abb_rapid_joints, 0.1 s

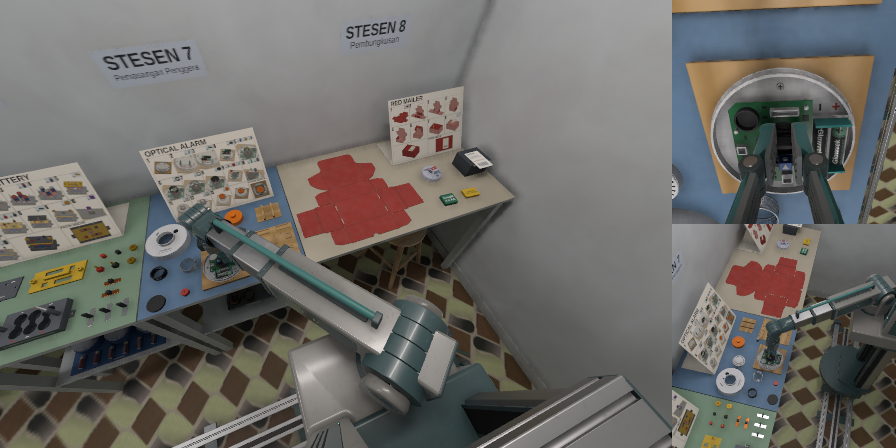R joints -36 84 88 84 0 -85 126, 556 371 50, 0 -1 -100, -100 0 0, 13. Torso joints 630. Base. Camera 23 144 830, 55 -21 -81, -35 -94 0
MoveAbsJ [-36.3,84.4,87.7,84.2,-0.2,-84.7,126.5], vmax, fine, tool0;
g_MoveTo 12.9;
Set_torso [629.6];
Set_base [0.0,0.0,0.0];

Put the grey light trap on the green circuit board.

MoveAbsJ [-36.3,84.1,87.5,84.1,-0.1,-84.3,126.5], vmax, fine, tool0;
g_MoveTo 6.1;
